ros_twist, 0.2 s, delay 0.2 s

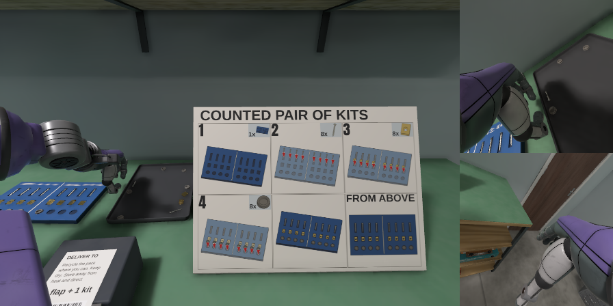R 332 -398 239, 18 0 -98, 98 0 18, 96, tips 15 -12 123, 21 106 124, 4 106 125, -13 107 122. L 329 617 33, 10 12 -99, -65 -74 -16, 13, tips 18 -27 107, 18 -67 108, 6 -43 74, -10 -40 66. Base. Head 45 27. Camera 194 65 369, 63 63 -45, 71 -71 0

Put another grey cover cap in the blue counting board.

right_twist: {linear: {x: 0.000, y: 0.000, z: 0.000}, angular: {x: 0.00, y: 0.00, z: 0.00}}
right_gripper: {position: 0.096}
right_thumb: {thumb_x: 0.000, thumb_y: 0.000, thumb_z: 0.000}
right_index: {index_x: 0.000, index_y: 0.000, index_z: 0.000}
right_middle: {middle_x: 0.000, middle_y: 0.000, middle_z: 0.000}
right_ring: {ring_x: 0.000, ring_y: 0.000, ring_z: 0.000}
left_twist: {linear: {x: 0.017, y: -0.012, z: -0.072}, angular: {x: -0.15, y: 0.11, z: 0.01}}
left_gripper: {position: 0.013}
left_thumb: {thumb_x: 0.000, thumb_y: 0.000, thumb_z: 0.000}
left_index: {index_x: 0.000, index_y: 0.000, index_z: 0.000}
left_middle: {middle_x: 0.000, middle_y: 0.000, middle_z: 0.000}
left_ring: {ring_x: 0.000, ring_y: 0.000, ring_z: 0.000}
cmd_vel: {linear: {x: 0.000, y: 0.000}, angular: {z: 0.00}}
head: {pan: 0.00, tilt: 0.00}
